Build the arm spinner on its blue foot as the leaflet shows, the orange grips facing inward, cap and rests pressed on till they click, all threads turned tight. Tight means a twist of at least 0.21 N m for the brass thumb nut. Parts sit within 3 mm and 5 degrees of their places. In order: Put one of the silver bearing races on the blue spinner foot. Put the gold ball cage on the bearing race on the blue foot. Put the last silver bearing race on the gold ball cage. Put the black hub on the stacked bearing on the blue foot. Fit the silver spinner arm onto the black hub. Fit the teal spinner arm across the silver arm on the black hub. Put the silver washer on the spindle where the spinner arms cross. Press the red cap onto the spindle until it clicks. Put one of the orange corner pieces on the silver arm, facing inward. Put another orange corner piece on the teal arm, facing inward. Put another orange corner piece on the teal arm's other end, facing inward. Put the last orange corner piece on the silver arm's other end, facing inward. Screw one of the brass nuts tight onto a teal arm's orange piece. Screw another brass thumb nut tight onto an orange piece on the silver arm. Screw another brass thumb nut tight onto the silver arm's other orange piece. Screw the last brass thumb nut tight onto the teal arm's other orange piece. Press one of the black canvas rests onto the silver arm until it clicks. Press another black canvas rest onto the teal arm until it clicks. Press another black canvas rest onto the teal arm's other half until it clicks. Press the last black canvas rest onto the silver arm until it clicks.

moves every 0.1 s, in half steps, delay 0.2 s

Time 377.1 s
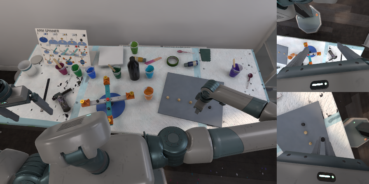C558 R569741363500600501435500424017e624651302 L380653319500600500402500481128e305605285

R330462548
R322482550
R319490551
R320496549e386520695
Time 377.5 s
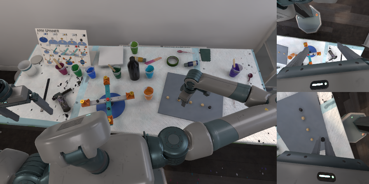C558 R544732370500600500435500424017e617655328 L380653319500600500402500481128e305605285

R320496549
R322498550
R320498549
R319498551
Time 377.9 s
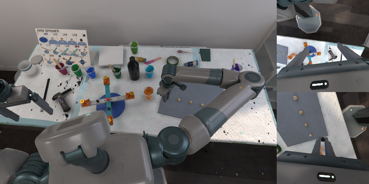C558 R520732377501600500435500424017e604657351 L380653319500600500402500481128e305605285

R319498551
R322498550e330506611
R322498550e330506594
R322498550e329504580
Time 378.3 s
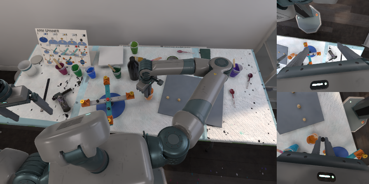C558 R489732386501600499435500424017e573661378 L380653319500600500402500481128e305605284

R321496552e326506566
R322498550e327506553
R324502549e325506540
R331508549
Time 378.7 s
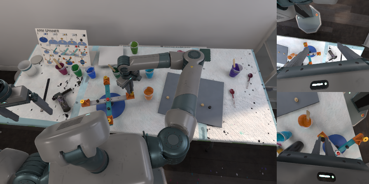C558 R461732394501600499435500424017e545661390 L380653319500600500402500481128e305606284

R345518545
R365530539
R396542531
R426550523
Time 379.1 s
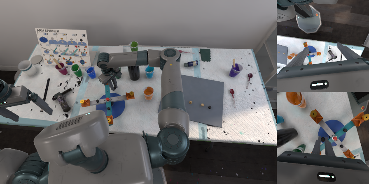C558 R436734401501600499435500424017e520663393 L380653319500600500402500481128e305605284

R456550516
R479544508
R492528505
hold
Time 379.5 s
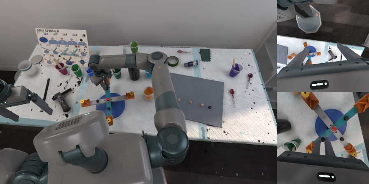C558 R426742404501600500435500424017e510667392 L380653319500600500402500481128e306605284

hold
R504500498
hold
hold
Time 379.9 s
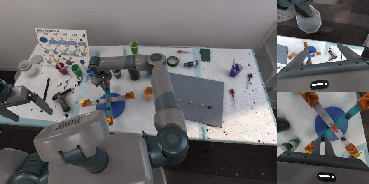C558 R425744404500600500435500424017e509669392 L380653319500600500402500481128e305605284

hold
hold
R504498498
R505498499
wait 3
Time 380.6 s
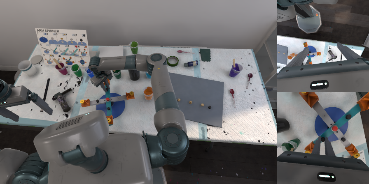C558 R426744404500600500435500424017e510669392 L380653319500600500402500481128e305605284

hold
R501504498
R501508498
R501514498
R501514498
R501516498
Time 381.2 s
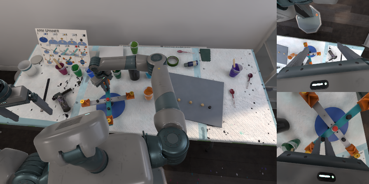C558 R426745404500600500435500424017e510669392 L380653319500600500402500481128e305605284

R501514498
R501512498
hold
hold
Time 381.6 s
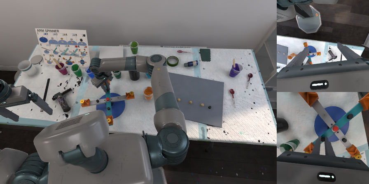C558 R426747404500600500435500424017e509671392 L380653319500600500402500481128e305605284

hold
hold
R503504499
R503512499
R503518499
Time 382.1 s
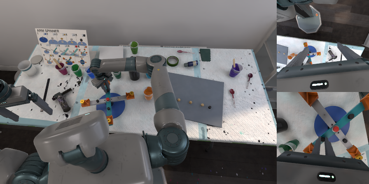C558 R426748404500600500435500424017e509671392 L380653319500600500402500481128e305605284

R502522497e494506499
R502520497e494506499
hold
R504510498
